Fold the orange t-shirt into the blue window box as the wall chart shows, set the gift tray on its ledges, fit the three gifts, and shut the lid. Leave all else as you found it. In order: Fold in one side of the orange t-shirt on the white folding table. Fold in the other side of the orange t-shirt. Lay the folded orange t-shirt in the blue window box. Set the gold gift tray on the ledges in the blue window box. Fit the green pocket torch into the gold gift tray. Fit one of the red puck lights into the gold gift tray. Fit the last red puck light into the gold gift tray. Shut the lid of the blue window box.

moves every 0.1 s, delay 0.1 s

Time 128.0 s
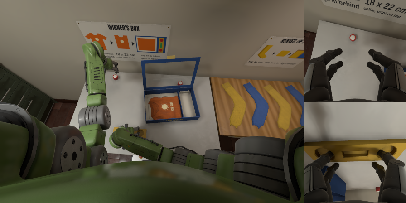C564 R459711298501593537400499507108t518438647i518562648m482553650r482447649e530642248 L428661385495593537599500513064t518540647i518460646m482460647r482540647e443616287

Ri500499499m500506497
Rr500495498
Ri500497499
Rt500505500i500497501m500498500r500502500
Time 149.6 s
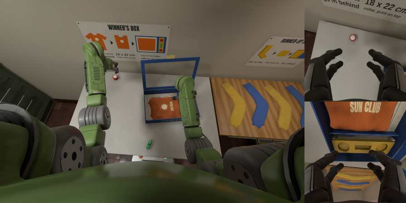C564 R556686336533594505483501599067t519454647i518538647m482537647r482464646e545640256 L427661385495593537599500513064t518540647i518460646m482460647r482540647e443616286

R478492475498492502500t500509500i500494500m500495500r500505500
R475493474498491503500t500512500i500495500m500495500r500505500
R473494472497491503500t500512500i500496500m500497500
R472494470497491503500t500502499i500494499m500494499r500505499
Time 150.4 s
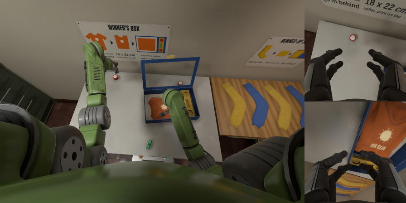C564 R531681311524597508455504589026t519476646i518519645m482519645r482481645e549639239 L428661385495593537599500513064t518540647i518460646m482460647r482540647e443616287

R470501469497490503500t500498501
R470502470497490504500r500492502
R472504471497491504500
R473505472498491503500i500501500
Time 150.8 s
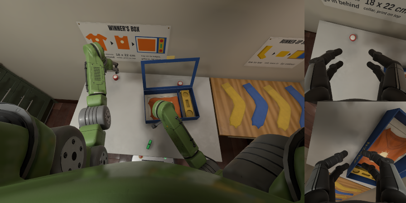C564 R519683300519598508443505582034t519475647i518525647m482525647r482475647e553639235 L428662385495593537599500513064t518540647i518460646m482460647r482540647e443616287

R474506474498490503500
R475507475497490503500
R477508477497491504500
R479508480498491504500
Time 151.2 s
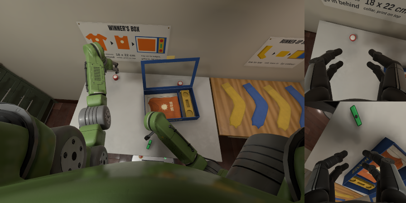C564 R507686287514599507430505571035t519474647i518526647m482526647r482474647e556639235 L428662385495593537599500513064t518540647i518460646m482460647r482540647e443616287

R481508482498491503500
R483509484497491503500
R486510486497491503500
R488510487498491503500
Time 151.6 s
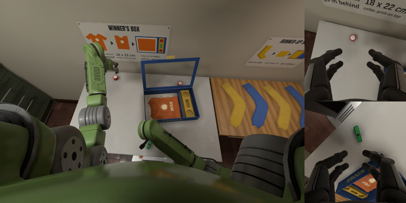C564 R500690281510599505422504562035t519474647i518526647m482526647r482474647e557641236 L428662385495593537599500513064t518540647i518460646m482460647r482540647e443616287

R489509489498492503500
R491509491498492503500
R493510493499492503500
R494510494499493503500
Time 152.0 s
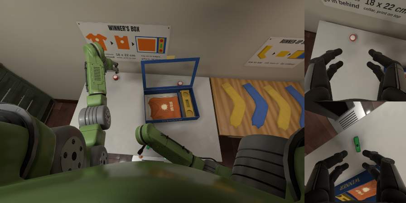C564 R495694277506600503414503551035t519474647i518526647m482526647r482474647e558641236 L428662385495593537599500513064t518540647i518460646m482460647r482540647e443616287

R495509495498494502500
R497509496498494502500
R499508497499494502500
R499508498499494502500
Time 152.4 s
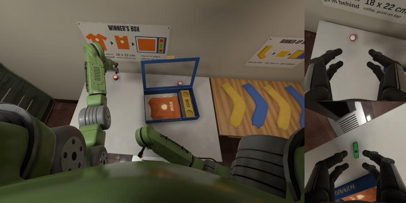C564 R493699275502600501410501543035t519474647i518526647m482526647r482474647e558642236 L428662385495593537599500513064t518540647i518460646m482460647r482540647e443616287

R500507498499494502500
R500506499499495502500
R501504499
R501501499500499500500
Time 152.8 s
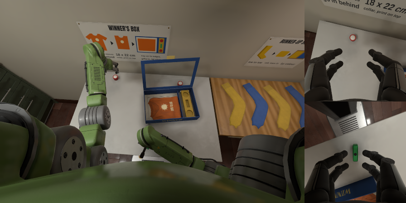C564 R492702275500600500407500536035t519474647i518526647m482526647r482474647e559642235 L428662385495593537599500513064t518540647i518460646m482460647r482540647e443616287

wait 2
R500500499
hold
Rt500501500i500499500m500499500
R501502499t500504499i500493498m500493498r500506498
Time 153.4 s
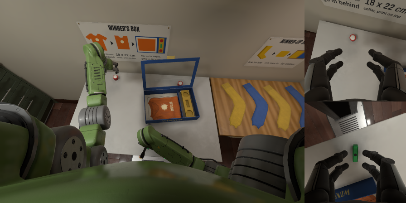C564 R492702275500600500406500535035t519474647i518526647m482526647r482474647e559642235 L428662385495593537599500513064t518540647i518460646m482460647r482540647e443616287

R501505500t500501500i500498500m500499500r500501500
R500507500500501500500t500503499i500496499m500496499r500504499
R500508499t500508498i500489497m500489497r500511497
R500508499t499500500i500499500m500499500r500500501
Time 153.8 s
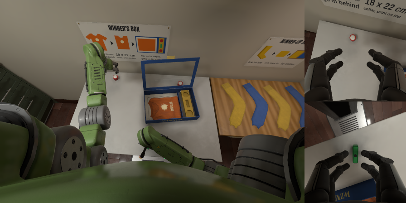C564 R492705275500600500407500536024t519479645i518520645m482520645r482480645e558642235 L428662385495593537599500513064t518540647i518460646m482460647r482540647e443616287

R501508499500501500500t500498501i500503501m500503501
R501508499m500506502r500495502
R501509499
R500508499
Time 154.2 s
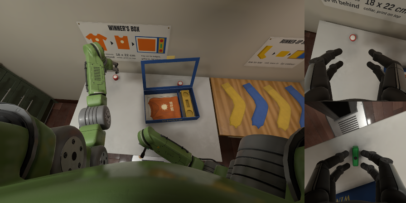C564 R493709275500600500407501537028t519477646i518522646m482522646r482478647e558643236 L428662385495593537599500513064t518540647i518460646m482460647r482540647e443616287

R500507500501501501500
R501506499
R501504499
hold
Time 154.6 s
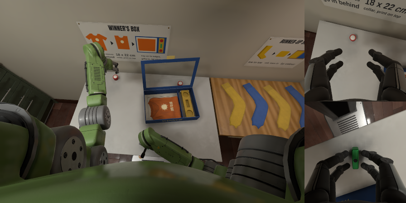C564 R493711275500600500407500538029t519477646i518522646m482522646r482478647e559643235 L428662385495593537599500513064t518540647i518460646m482460647r482540647e443616287

hold
Rt500501500i500499500m500499500r500501500
R500500499i500497499m500497499r500503499
Rt500507498i500490497m500490497r500510497
Rt499500500i500500501m500500501r500501500
Rt500505499i500494499m500494499r500506499
Rt500508497i500489496m500489496r500511496
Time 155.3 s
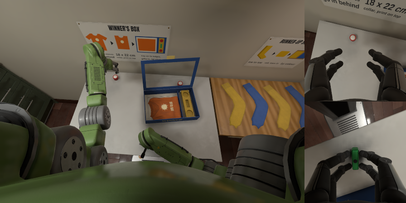C564 R492712275500600500407499538021t518481646i518518646m482518646r482483645e559643235 L428662385495593537599500513064t518540647i518460646m482460647r482540647e443616287

Rt500515495i500479492m500479492r500520492
Rt500511496i500485494m500483493r500517493
Rt500507497i500489496m500488495r500513495
Rt500511496i500484493m500483493r500518493
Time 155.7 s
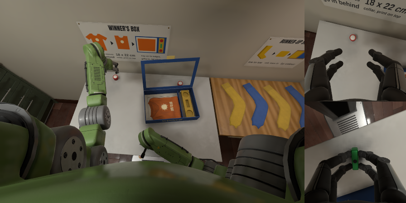C564 R492712275500600500407499538013t518485645i518513645m482514645r482486645e559643235 L428662385495593537599500513064t518540647i518460646m482460647r482540647e443616287

hold
Rm500482492r500519492
hold
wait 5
R501495500
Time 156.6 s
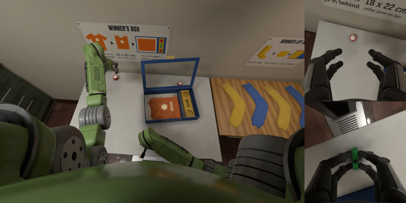C564 R492712275500600500407499538012t518485645i518514645m482514645r482486645e559643235 L428662385495593537599500513064t518540647i518460646m482460647r482540647e443616287

R502490500500499500500
R503487499500498500500
R504487499500498500500
R505487501500498499500
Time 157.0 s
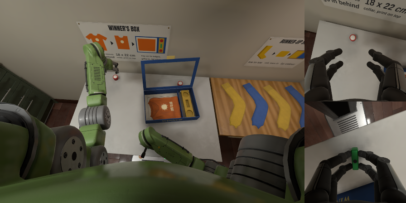C564 R493707275499600500407499536012t518485645i518514645m482514645r482486645e560642235 L428662385495593537599500513064t518540647i518460646m482460647r482540647e443616287

R506486502500498499500
R509485502500498500500
R511485503500497500500
R513486504500497500500
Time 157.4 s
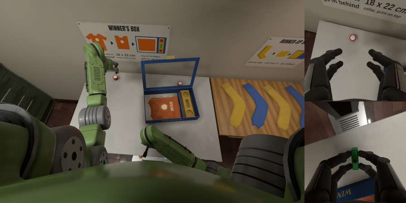C564 R496701276499600500406499533012t518485645i518514645m482514645r482486645e561641233 L428662385495593537599500513064t518540647i518460646m482460647r482540647e443616287

R514486505500498500500
R517486506500497499500
R519486508500497499500
R521488509500497500500
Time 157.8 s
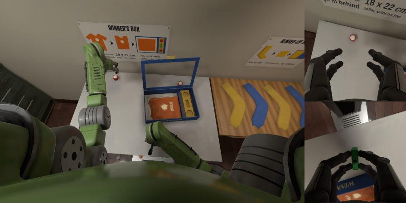C564 R504694280500600500404500528012t518485645i518514645m482514645r482486645e562640229 L428662385495593537599500513064t518540647i518460646m482460647r482540647e443616287

R522488512500497500500
R524489513500497499500
R525489514501497499500
R526490516501497499500
